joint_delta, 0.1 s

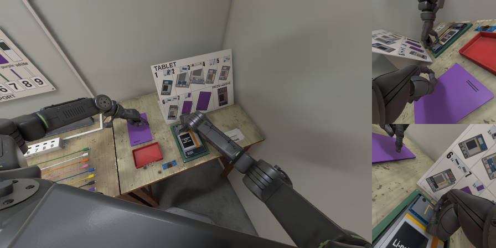R joints 40 -1 -62 67 17 -53 26, 535 121 16, 3 2 -100, 83 56 4, 4, tips 14 27 87, 16 50 88, 6 36 57, -8 34 52, -17 33 47. L joints 45 68 -71 83 113 -42 -63, 474 351 40, -2 -2 -100, -56 83 0, 0, tips 27 -65 80, 24 -92 102, 4 -34 54, -8 -32 50, -19 -31 46. Torso joints 781. Base. Head 13 54. Camera 122 18 641, 57 13 -81, 22 -97 0

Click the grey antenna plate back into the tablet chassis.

R508508489515509487511501t500499503i499502502m500500499r500500500l500500499 L501501500502499499502500t500500500i500501500m500500500r500500500l500500500 T499 B500500500
